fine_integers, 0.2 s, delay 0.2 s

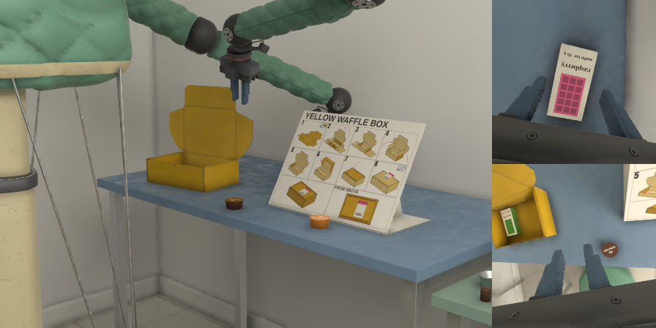R 560 99 311, 19 35 -92, 38 -89 -26, 26. L 985 280 71, 0 31 -95, 100 0 0, 71. Base. Camera -364 -1690 509, 46 87 -19, 88 -47 -1
55980,9887,31072,-27543,-5107,-3617,2595,98548,27977,7137,-20600,-20520,-3259,7111,0,0,0

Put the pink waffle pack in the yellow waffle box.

55992,9868,31069,-27542,-5110,-3616,2595,98495,28017,2950,-20599,-20533,-3294,7111,-1,1,4
